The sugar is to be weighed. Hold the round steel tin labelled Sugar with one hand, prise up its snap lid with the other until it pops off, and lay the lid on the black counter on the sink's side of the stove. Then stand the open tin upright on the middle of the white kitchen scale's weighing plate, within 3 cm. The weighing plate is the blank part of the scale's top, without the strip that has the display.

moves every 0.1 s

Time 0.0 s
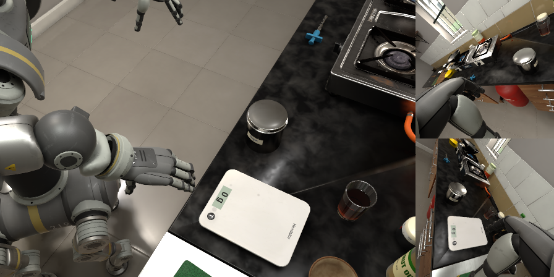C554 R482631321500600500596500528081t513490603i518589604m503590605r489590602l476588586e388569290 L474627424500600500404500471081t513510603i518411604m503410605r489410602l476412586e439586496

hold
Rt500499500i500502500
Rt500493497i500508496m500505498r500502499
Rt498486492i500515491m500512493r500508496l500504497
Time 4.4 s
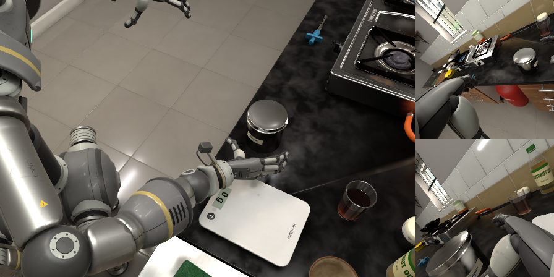C554 R533674371533525591594497466081t513469589i518610590m503611591r489611588l474604572e448631289 L474627424500600500404500471081t513531589i518390590m503389591r489389588l474395571e439586496

hold
hold
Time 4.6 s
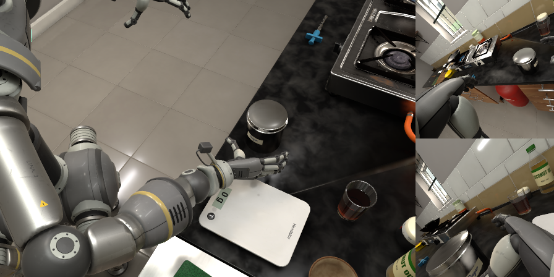C554 R532674371533525591594497466081t513469589i518610590m503611591r489611588l474604572e448631289 L474627424500600500404500471081t513531589i518390590m503389591r489389588l474395571e439586496

R502503507t500502502i500497502m500497502r500497502l501497503
R505506515t500505504i500494504m500495504r500495504
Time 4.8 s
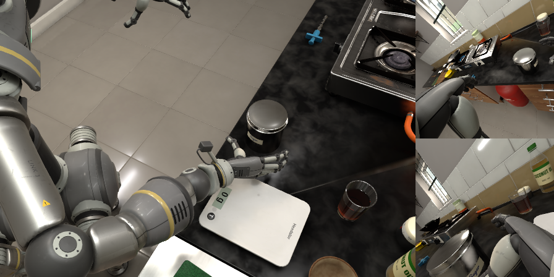C554 R533675373533525591594497467081t513470590i517609591m503609592r489609589l475601575e449632290 L473627424500600500404500471081t513531589i518390590m503389591r489389588l474395571e439586496

R507509521501500500500t500504504i500495504m500495504r500495504
R507511524t500503503i500496503m500496503r500496503
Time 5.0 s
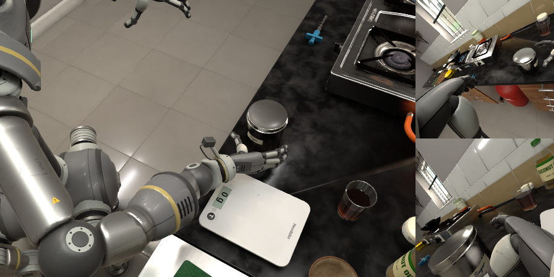C554 R535677378533524591594497467081t513473593i517605594m503606595r489606592l476599577e452634293 L474627424500600500404500471081t513531589i518390590m503389591r489389588l474395571e439586496

R507511524m500498502
R506509523i500501500m501500500
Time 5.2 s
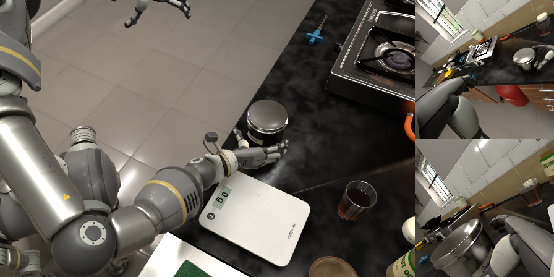C554 R536680383533524591594497467081t513474594i517604594m503605596r489605593l476599577e455637296 L474627424500600500404500471081t513531589i518390590m503389591r489389588l474395571e439586496

R505506521t500507504i500495503m500497502
R504504518t499500500i500500501m500499501
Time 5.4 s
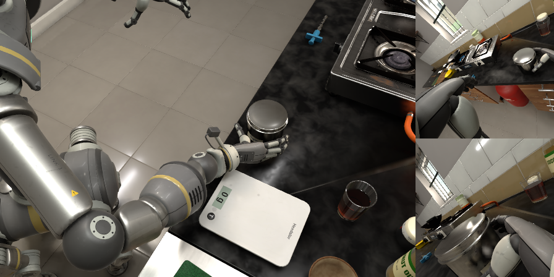C554 R537681388533524591594497466081t513477596i517602596m504604596r489605593l476599577e457639299 L474627424500600500404500471081t513531589i518390590m503389591r489389588l474395571e439586496

R503502514t500499499
R502501511t500497499i500502499
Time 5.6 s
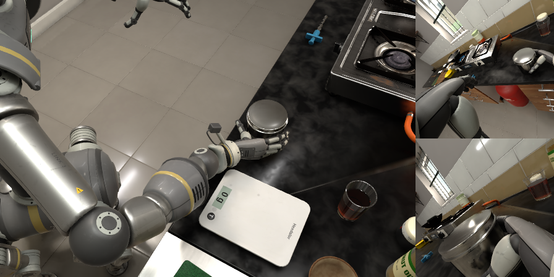C554 R538681390533524591594497467081t513475595i517604595m503604597r489605593l476599577e459640301 L474627424500600500404500471081t513531589i518390590m503389591r489389588l474395571e439586496

hold
R500500502
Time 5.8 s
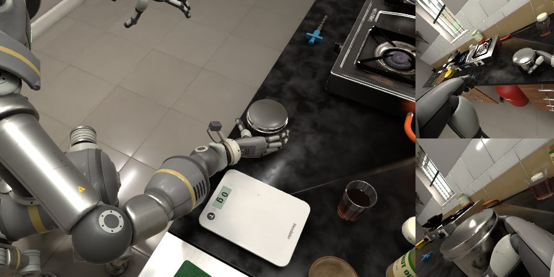C554 R538681391533524591594497466081t513475595i517604595m503604597r489605593l476599577e460641302 L474627424500600500404500471081t513531589i518390590m503389591r489389588l474395571e439586496

hold
Ri501499500
Rt500502501i501498501m500498502r500499501l500498502 L501501499t500499502i500502502m500502502r500502502l501502503
Rt500506503i500499501m500494504r500496504l500495504 L509505496500502500500t500496505i500505504m500505504r500505504
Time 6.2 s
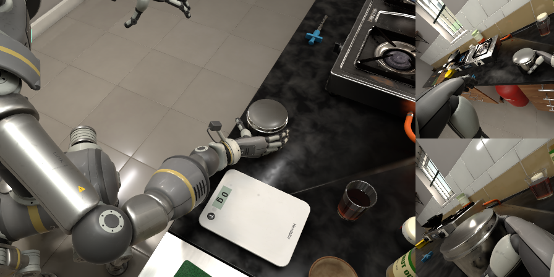C554 R538681391533524591594497466081t513475595i518603595m503603597r489604593l476599577e460641302 L474627424500600500404500471081t513531589i518390590m503390592r489390588l475396571e439586496

R500500501t500509505i500501500m500491506r500492506l500492506 L518510491500505500500t500492506i500504503m500503501r500504503
Rt500511506m500490506r500490507l500491506 L529515486500508501500t499500500i500500501m500502501r500501501
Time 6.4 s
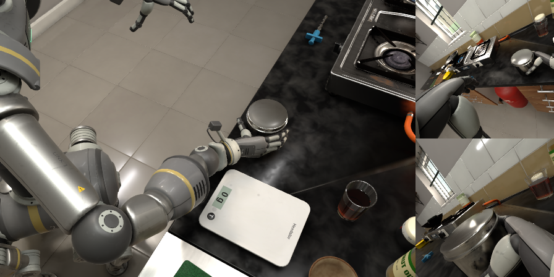C554 R538681391533524591594497466081t513480598i518604595m503599600r489601596l476593582e460641302 L477629422500600500403500474081t513527593i518394593m503393594r489393591l475397573e440588495

Rm500495503r500489506 L536519482500510501500t500499501i500499500r500501501
Rt500505503m500502498r500489504 L541521480500511500500t500489506i500508504m500505502
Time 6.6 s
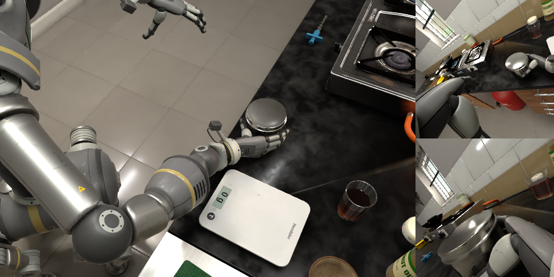C554 R538681391533524591594497466081t513485601i518604595m504595603r490594601l477587586e460641302 L485633418499600500402499482081t513527593i518393592m503393594r489393591l475398573e444592492

Rt500505502i500493504m500495501r500498501l500502499 L543523479500511500500t500501499i500502501m500501501
Rt501521503i499484507m500489502r500496501 L543523478500511500500t500499501i500503502m500501501e515516479
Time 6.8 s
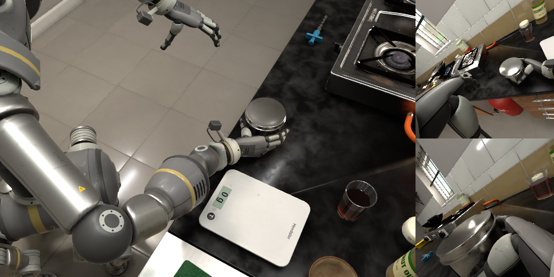C554 R538681392533524591594496467081t512486602i518603596m504595602r490592601l477587586e460641303 L494638414498600500401498490081t513522596i518398595m503396595r489394592l475398573e447596488

Rt504541502i499475508m500483503r500493502 L543523478500512500500t500505497i500497499m500498500e514515478
Rt504545499i499476505m500482502r500491502 L543522478499512500500
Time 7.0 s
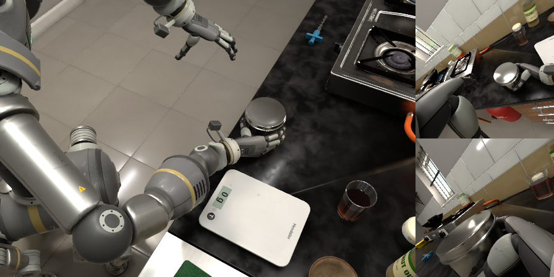C554 R538681392533524591594496467081t513491603i517594600m504593603r490592601l477589585e460641303 L503643409498600501400498498081t513525595i518396595m503395595r489394592l475398573e450599483

Rt503544499i500476505m500478502r500490502l500497502 L543523479499511500500
Rt500547497 L543522479500511500500
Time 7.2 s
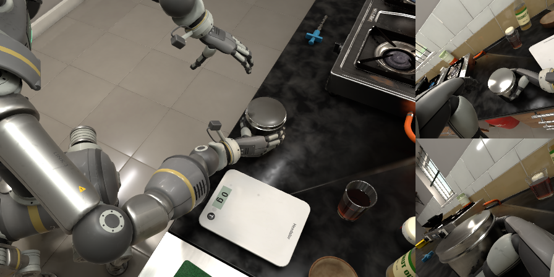C554 R538681392533524591594496466081t515491603i517592600m503591604r489590602l477589585e460641302 L512648405497600500400497507081t513526594i518395594m503394595r489394592l475398573e453603477

Rt499548497r501489502 L542522479500511500500
Rm501480502l500497501 L539520480500510500500
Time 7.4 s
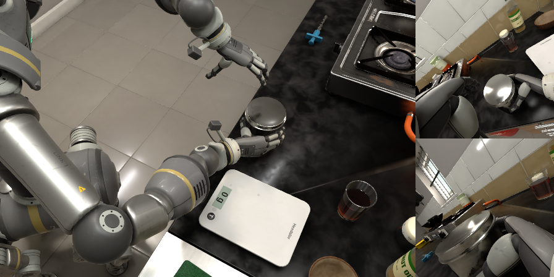C554 R538681392533524591594496466081t514490603i517592601m503591604r489590602l477586587e460641302 L521652400497600501401497515081t513526593i518395594m503394595r489394592l475398573e456608470

Ri500479505l500498501 L535518483499509500500
Rl499501500 L529515485499508500500
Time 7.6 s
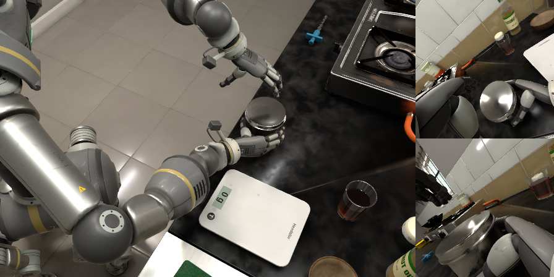C554 R538681392533524591594496466081t513490603i517592601m504591605r490590602l477585587e460641302 L529656396496600501402496522081t513526593i518395594m503394595r489394592l475398573e458612463

Rt500550496i500479504l500503499 L525513488500507500500
Rl500501500 L519509490500505499500
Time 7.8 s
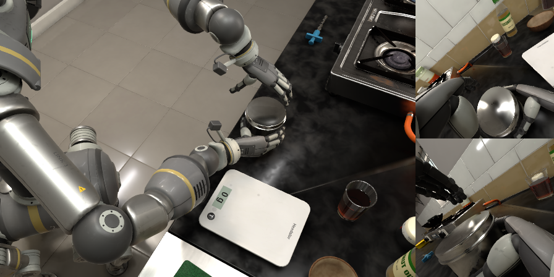C554 R538681392533524591594497466081t513490603i517592601m504591605r490590602l476586587e460641302 L534659394496600501404496527081t513526593i518395594m503394595r489394592l475398573e458614456

Rt499549496l500498501 L514507493500504499500
L507504497
